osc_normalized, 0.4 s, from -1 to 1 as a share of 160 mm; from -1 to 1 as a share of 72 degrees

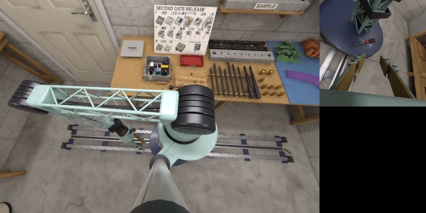R 170 241 431, -68 -12 -73, -63 60 49, 60. Base. Head -45 69. Camera 20 170 1557, 26 -26 -93, -71 -71 0

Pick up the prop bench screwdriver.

[-0.302, -0.178, -0.176, -0.148, 0.016, -0.197, 0.32, 0.000, 0.000, 0.000, 0.000, 0.000]
